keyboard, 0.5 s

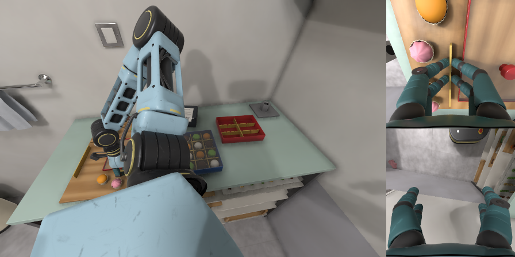R 476 315 -124, 0 100 0, -35 0 94, 112, tips 19 -66 131, 19 66 131, -19 66 131, -19 -66 131. L -265 526 296, 0 100 0, -13 0 99, 0, tips 19 8 131, 19 -9 131, -19 -9 131, -19 9 131. Base. Head 70 44. Camera 559, 0 70 72, 100 0 0

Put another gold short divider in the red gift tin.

L> r37 w2 x1 thumb 0 -9 -5 index 0 15 -9 middle 0 14 -8 ring 0 -15 -8
